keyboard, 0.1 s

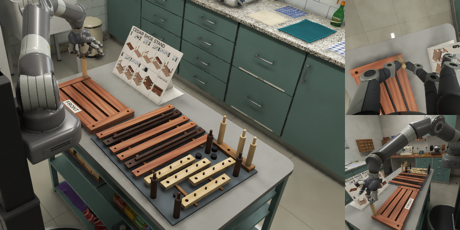R -408 952 1800, 2 94 34, 92 -15 37, 11, tips 0 -17 174, 30 108 170, 0 17 177, -30 96 176. Base. Camera 1131, 4 59 81, 100 -8 0

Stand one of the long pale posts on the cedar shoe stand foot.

> r13 z5 thumb 0 -2 0
